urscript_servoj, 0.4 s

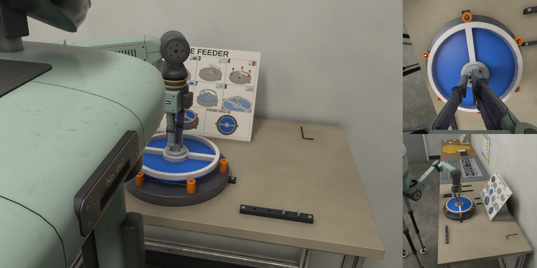R joints -50 113 72 115 62 96 -152, 612 -94 117, 0 1 -100, 99 -15 0, 9. Torso joints 602. Base. Camera -261 -306 589, 88 14 -45, 17 -98 4
servoj([-0.8709, 1.9655, 1.2497, 2.0081, 1.0771, 1.6786, -2.6481])
rq_move(236)
set_torso([0.602])
set_base([0.000, 0.000, 0.0000])

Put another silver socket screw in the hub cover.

servoj([-0.8779, 1.9497, 1.2689, 2.0344, 1.0987, 1.6505, -2.6548])
rq_move(243)
